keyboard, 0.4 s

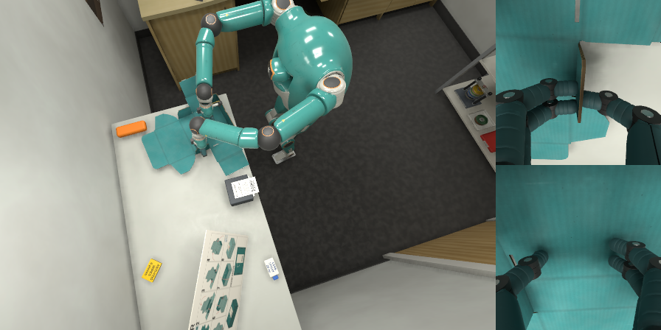R -228 1125 588, -11 99 -8, 47 -2 -88, 72, tips 0 -45 145, 12 44 146, -12 44 147. L -250 1101 416, -15 98 -8, 46 0 -89, 0, tips 0 8 128, 12 -7 130, -12 -7 129. Base. Camera 1145, -1 96 29, 100 1 0

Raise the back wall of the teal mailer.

R> z12 index 0 1 0 L> d28 r12 w17 k2 j4
